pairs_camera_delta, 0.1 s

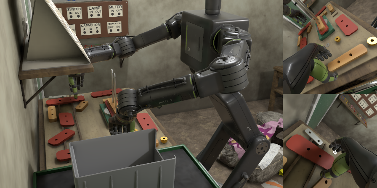R -316 -7 1467, 1 92 40, -32 -38 87, 78, tips 14 0 124, 21 94 126, 4 93 125, -13 94 121, -28 93 108. L -53 161 1085, 1 92 40, 31 38 -87, 54, tips 15 -12 124, 21 -81 125, 4 -82 125, -12 -81 121, -27 -84 109. Base. Camera 630, -1 -92 -40

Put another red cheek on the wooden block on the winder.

R: position x=+0 y=+4 z=+1 grip=-4 thumb thumb_x=+1 thumb_y=+6 thumb_z=+0 index index_x=+0 index_y=-5 index_z=+0 middle middle_x=+0 middle_y=-6 middle_z=+0 ring ring_x=+0 ring_y=-6 ring_z=+0 little little_x=+0 little_y=-7 little_z=+1 | L: position x=+0 y=+0 z=+0 thumb thumb_x=+0 thumb_y=+1 thumb_z=+0 index index_x=+0 index_y=+0 index_z=+0 middle middle_x=+0 middle_y=+0 middle_z=+0 ring ring_x=+0 ring_y=+0 ring_z=+0 | base forward=+0 left=+0 turn_left=+0.0
